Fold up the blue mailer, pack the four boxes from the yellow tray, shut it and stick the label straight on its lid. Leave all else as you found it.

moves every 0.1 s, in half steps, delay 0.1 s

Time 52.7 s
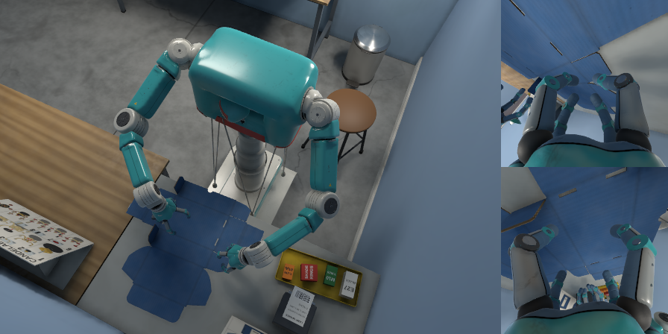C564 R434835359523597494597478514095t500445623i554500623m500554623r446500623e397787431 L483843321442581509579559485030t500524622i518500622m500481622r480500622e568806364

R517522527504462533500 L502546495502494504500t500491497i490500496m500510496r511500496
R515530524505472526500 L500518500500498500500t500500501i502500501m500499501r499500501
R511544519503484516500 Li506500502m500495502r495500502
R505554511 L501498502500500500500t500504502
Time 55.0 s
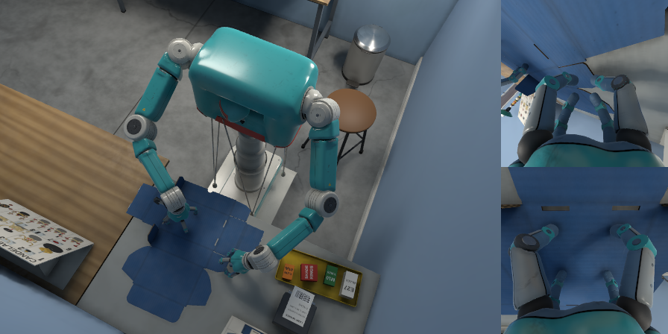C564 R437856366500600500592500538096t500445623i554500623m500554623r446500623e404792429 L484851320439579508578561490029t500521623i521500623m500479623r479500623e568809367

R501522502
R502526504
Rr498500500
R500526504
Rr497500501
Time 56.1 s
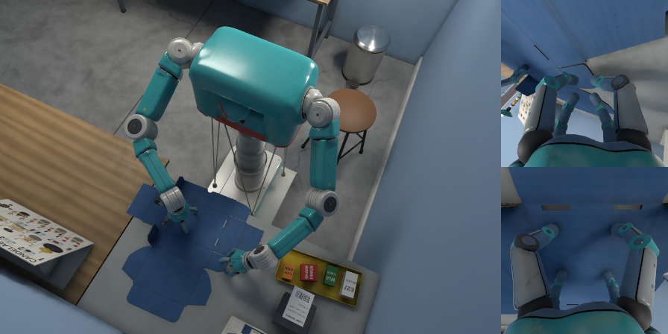C564 R437856365501600500592499539096t500445623i556500622m500555623r447500623e404793429 L484851320439579508578561490029t500521623i521500623m500479623r479500623e568810367

L497510497
Rr494500501 L497510497
L497508499
Ri496500502 L497510499
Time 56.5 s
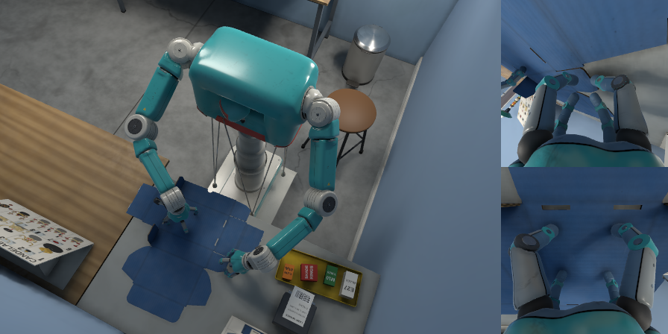C564 R437856365501600500592500539096t500445623i556500623m500555623r447500623e404793429 L484853320439579508578561490029t500521623i521500623m500479623r479500623e567810367

Rr493500501 L499500498
Rm500500501 Lt500502501
Rr492500501
Lt500501501
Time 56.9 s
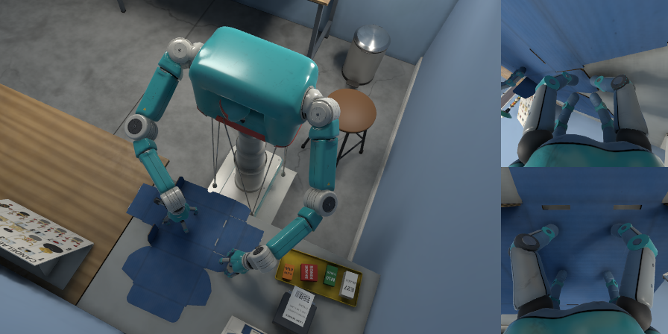C564 R437856365500600499592500539096t500445623i556500623m500555623r447500623e404793429 L484853320439579508578561490029t500521623i521500623m500479623r479500623e567810367

Ri495500501
Rr491500501
hold
Rr490500500 L497500499
L493500499
L489502501
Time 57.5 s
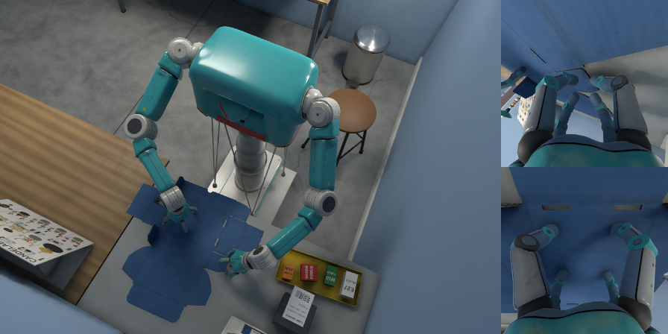C564 R437856365501600499592500538096t500445623i556500623m500555623r447500624e404793429 L483853320439579508578561490029t500521623i521500623m500479623r479500623e567810367

Ri494500501r489500499 L488502503
L488500503
Rr488500499 L488500503t500502501
L501502497
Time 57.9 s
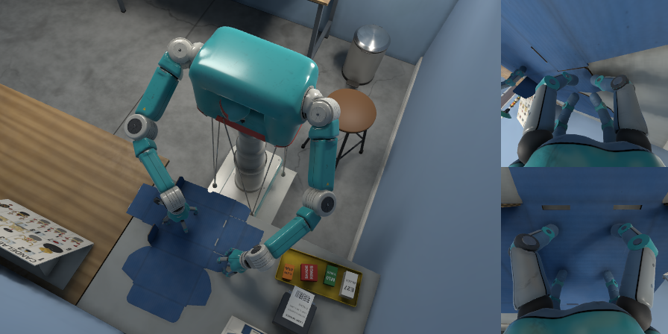C564 R437856365501600499592500538096t500445623i555500623m500555623r447500624e404793429 L482853321439579508579561490030t500522623i521500623m500479623r479500623e566810367

Rr488500499
L501504497t500499500
Rr487500498
Ri493500501
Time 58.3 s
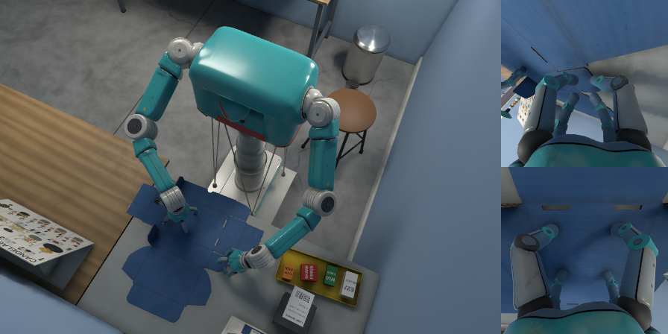C564 R437856365501600499592500538096t500445623i555500623m500555623r447500624e404793429 L482853321439579508578561490029t500521623i521500623m500479623r479500623e566810367

Ri493500502 Lt500501500
L497500499
Rm500499501r503500501 L493502499
Rt500502501i493500501m500497501r505500502 L490498498499500503500
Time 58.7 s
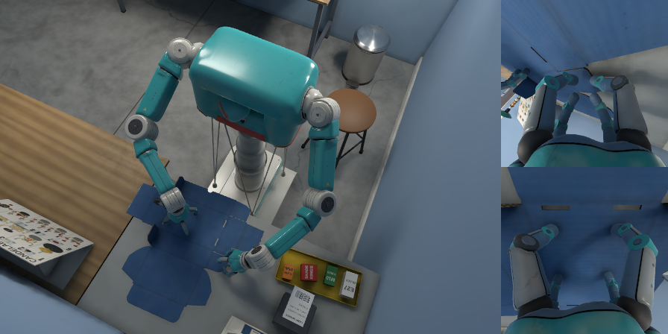C564 R437856365501600501592499538096t500445623i555500623m500555623r435500622e405792429 L482853321439579508578561490029t500521623i521500623m500479623r479500623e566810367

Rt500507501i490500501m500491501r512500503 L490490498501500506500
Rt500511500i484500500m500484500r519500502 L491480500501500513500
Rt500517500i475500499m500476499r528500502 L491466500501500517500
Rt500519499i471500498m500472498r532500501 L486454504504500523500t500495499
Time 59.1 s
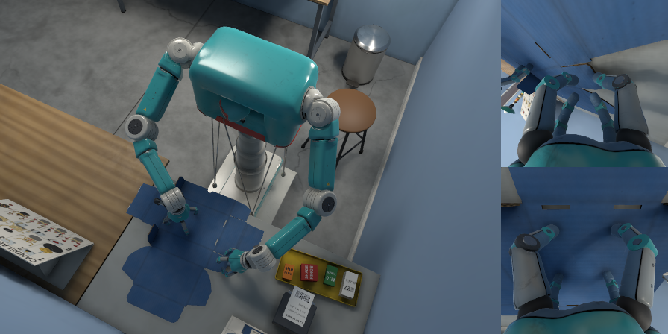C564 R437856365500600500592500539092t500448623i555500623m500553623r438500623e405792429 L481851321435576508575565491034t500526624i521500623m500479623r479500623e566811367

Rt500512499i476500498m500479498r526500500 L477450508504500524500t500494498
Rt500501500i488500500m500496500r519500500 L476458509503500521500t500499498i507500500m500494500r493500500
Rt500483501i513500501m500522502r501500500 L494478501501502508500t500500498
Ri518500501r501500500 L516508491499500498500t500503499
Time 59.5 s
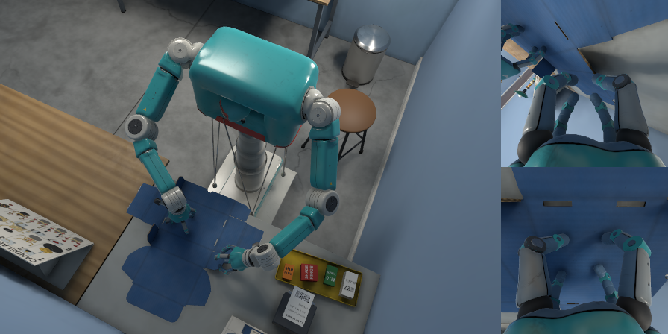C564 R438856365500600498592500539058t500461623i540500622m500532622r445500623e404793429 L479841322426566509566575492034t500524623i523500623m500477623r477500623e569812368

R498532510t500482500i521500501m500523501 L523548487501500502500
Rt500487499i524500500m500524500 L513568494501500508500t500502500i501500500r499500500
Rt500494499i525500500m500526500 L489542505501500508500t500501501
Rt500501500i527500499m500526499 L473504508
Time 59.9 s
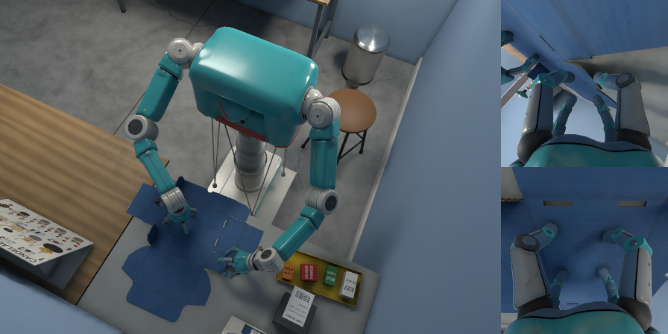C564 R438856364501600499592500539088t500442623i544500622m500544622r446500623e405793429 L482851320424565510564576492041t500527622i528500623m500473623r472500623e569814370

R497532512i527500498m500523498 L472478506
Rt500503501i528500498m500517498r499500501 L476464504
Rt500502500i530500497m500498500r498500501 L469450510
Ri527500497m500489502 L456446515
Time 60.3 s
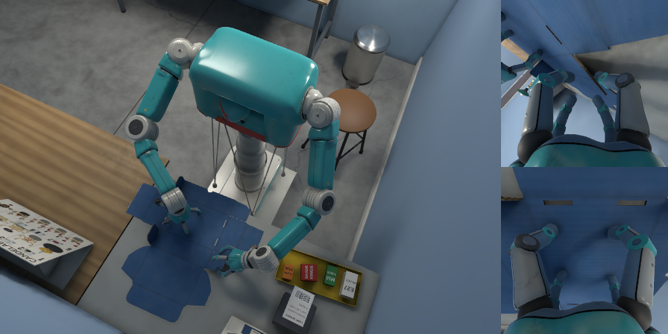C564 R438856364500600499592500539111t500444623i553500622m500569621r447500622e405792428 L476846322424564510563577492042t500528624i528500623m500473623r472500623e566814370

Rm500487502 L444454521t500499499
Ri497500501m500489502r498500502 L435468525
R496532511i483500503m500487502 L429488528
Ri480500503m500485502 L429508528t500498499
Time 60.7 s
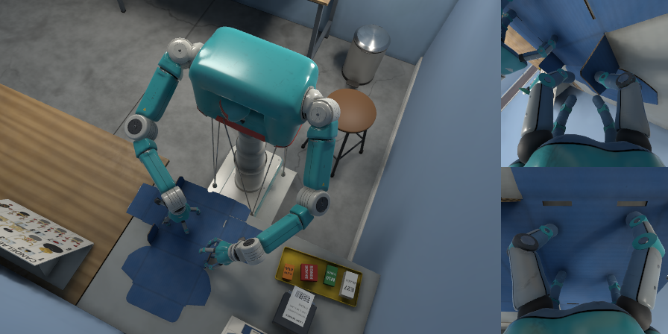C564 R438856365500600497592501538107t500444622i573500621m500565621r446500622e404793429 L464838327424564510563577492043t500529623i528500623m500473623r472500623e561812368

Rt500502501i482500502m500483502 L437530526
Ri481500502m500483502 L450546521t500498500
Ri481500502m500483502r499500502 L466554513
Rt500503501i481500502m500482502 L479550507
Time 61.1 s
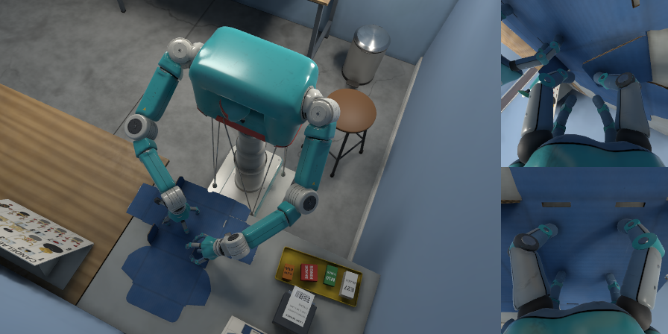C564 R438856365500600498592500538103t500444623i563500621m500561622r444500623e404793429 L452845332424564510563577492040t500527623i528500623m500473623r472500623e551812371

Ri481500502m500482502r500500502 L490530502
Ri482500502m500482502 L497510497
R498532505t500503500i482500501r501500501 Lt500503501
R498532505t500504500i482500501 Lt500505502
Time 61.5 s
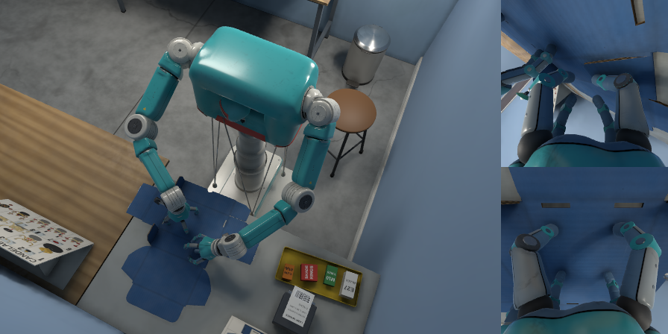C564 R438856365501600498592500538097t500445623i557500622m500556623r444500624e404793429 L451850332424564510563577492037t500523622i528500623m500473623r472500623e547814372

Ri483500501m500484501 L500488496t500499502i495500500m500505500r504500500
Ri485500502r502500501 L506442493
Ri486500502 L516404497t500496500m500505500r504500500
Rr503500501 L539402513499504498500i496500500m500503500r504500500
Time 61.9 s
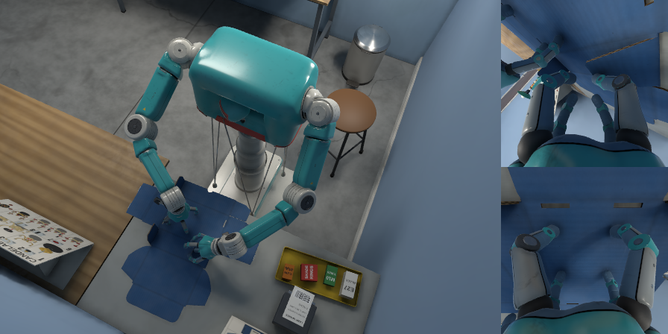C564 R438856365501600499593499538093t500447623i554500622m500554623r443500623e404793429 L451842332424564509563577492033t500523624i524500623m500476623r475500623e549813371

R498532505 L561430534500508496500t500496498i495500498m500506498r505500498
Ri487500502m500488501r504500501 L579466552500512496500t500499500i499500500m500501500r501500500
R498530505t500499500 L591494564500514496500t500499500i498500499m500503499r502500499
Rm500489501r505500500 L596504571499516494500t500496499i494500498m500507497r506500498
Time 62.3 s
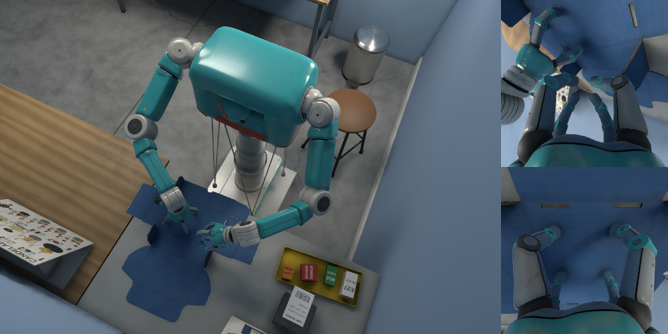C564 R438856365501600500593499538090t500448623i553500623m500552623r443500623e404793429 L466830341426566513565575487026t500520622i521500622m500480623r479500622e562812369

Rt500498500i488500502 L594506571499516494500t500501501i500500501m500499501r500500501
Rt500498500m500490501 L594506571500516496500
Rt500498500m500491501r506500501 L593508570500516496500t500503501
Ri489500501 L592514568499518494500
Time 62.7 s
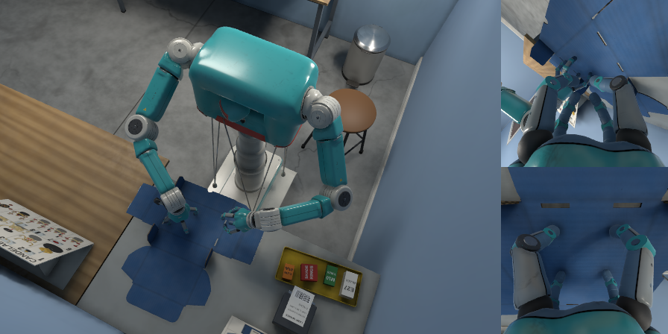C564 R438856365501600501592499538092t500447623i553500624m500552623r443500623e405792429 L486831357431569521566572479026t500520623i520500623m500481623r480500623e583816375

Rm500492501r507500501 L583530561499516492500m500499500
Rm500493501 L556552540498510490500
Ri490500501 L531572519497504488500
Rm500494501r508500501 L512582503496500486500
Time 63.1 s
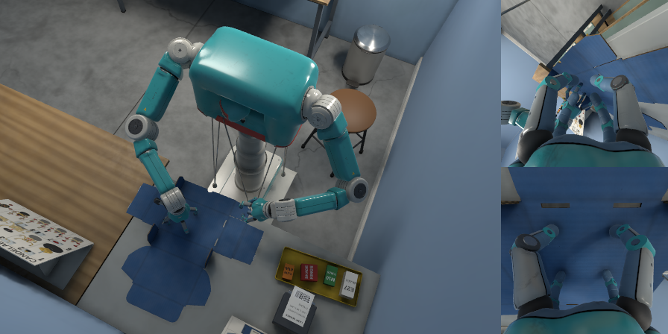C564 R438856365501600501592499538093t500446623i553500624m500552623r443500623e405792429 L502840369438574525568567472028t500521623i520500623m500479623r479500623e599817383

L504574498495500489500
Ri491500501m500495501 L501544497497500493500
Rr509500501
Rm500496500
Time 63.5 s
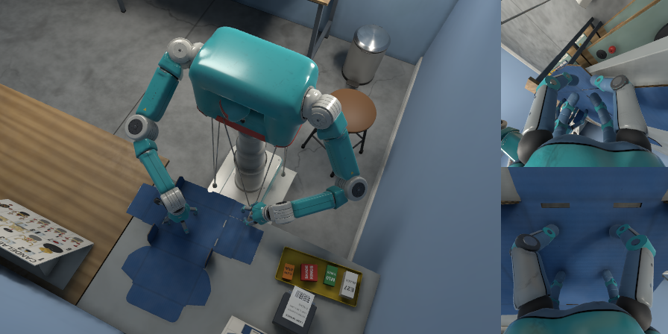C564 R438856365501600501592499538093t500446623i553500624m500552623r444500623e405792429 L503853369443579523573562470028t500521623i520500623m500479623r479500623e599820386

Rr510500501
Ri492500501m500497501
Rm500498501
Rr511500502 L497500497
Ri492500501m500499501 L496500495
hold
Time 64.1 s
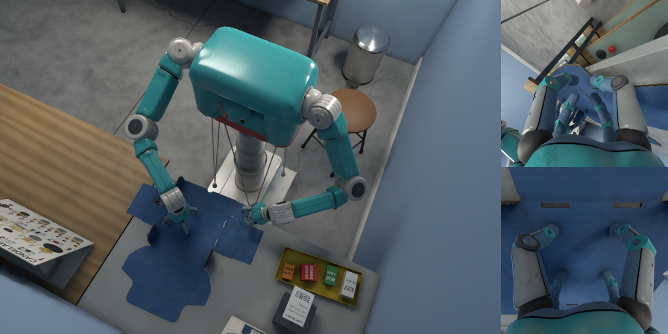C564 R438856365501600500592499538093t500446623i553500623m500552623r444500623e405792429 L503853369443579523573562470028t500521623i520500623m500479623r479500623e599820386

Ri493500501m500500501
Rr512500501
Rm500501501
Rm500502501 L499502498
Ri494500501 L501506497
Rm500503501r513500501 L502508499
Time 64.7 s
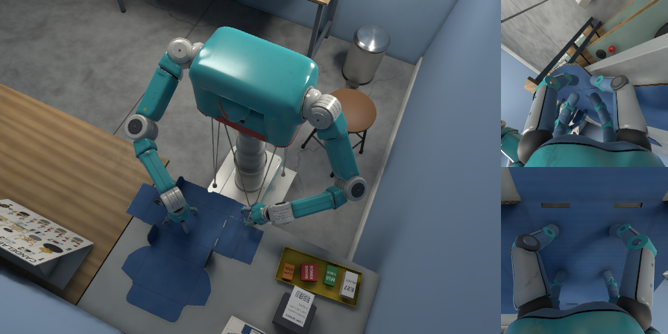C564 R438856365501600500592499538093t500446623i553500623m500552623r444500623e405793429 L503853369443579523573562470028t500521623i520500623m500479623r479500623e599820386

Rm500503500 L500510500
Rm500504500 L500510500
Rr513500501 L499498498
Ri494500501m500505500r513500501 Lt500503501
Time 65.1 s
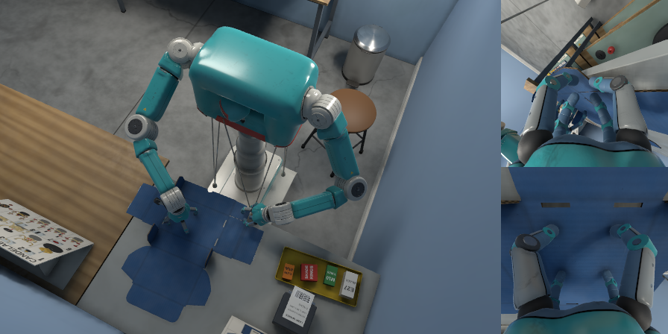C564 R438856365501600500592499538093t500446623i554500623m500552623r445500623e405793429 L503854369443579523573562470026t500518622i520500623m500479623r479500623e599820386

Ri494500501m500505500r513500501 Lt500503501
Rm500506500
Ri494500501
Rm500506500r514500501
Ri495500501m500507500 L497500499
L494500501
R497532508m500507500 L490500502
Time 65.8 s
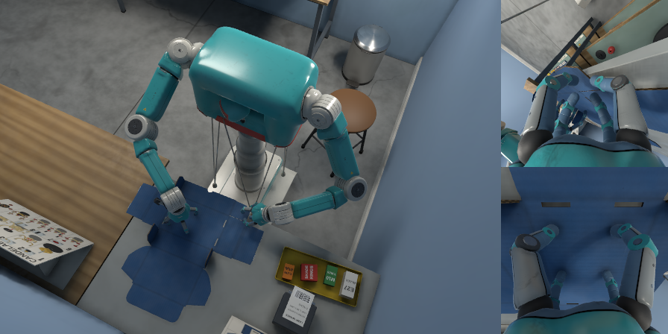C564 R438856365501600500592499538094t500446623i554500623m500553623r445500623e405793429 L503854369443579523573562470028t500520623i520500623m500479623r479500623e599820386

Rm500507500 L488500503t500502501
Ri494500502m500508500 L490500502
L490500502
L499500498
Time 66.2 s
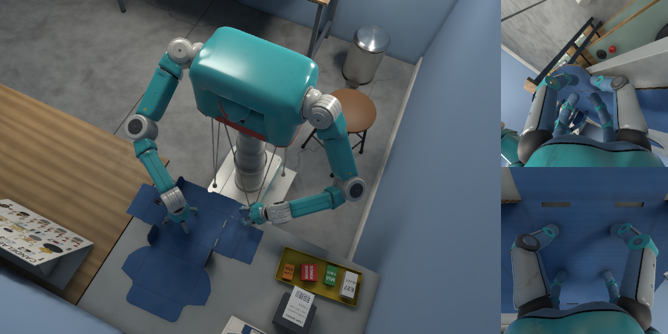C564 R438856365501600499592499538094t500446623i555500623m500553623r445500623e405793429 L501854369443579523573562470029t500521623i520500623m500479623r479500623e597820386

Rm500508500
hold
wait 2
Rm500507499
hold
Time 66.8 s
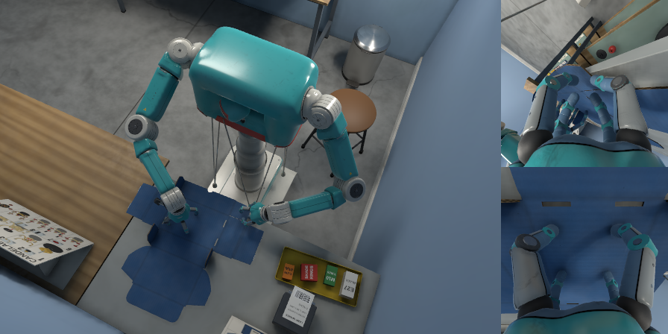C564 R438856365501600500592499538096t500446623i555500623m500555623r446500623e405793429 L501854369443579523573562470029t500521623i520500623m500479623r479500623e597820386

L495500502
Rm500498500 L494498505503502501500
Ri493500502m500495500 L494490505504502505500
Rm500494501 L495480502504500509500
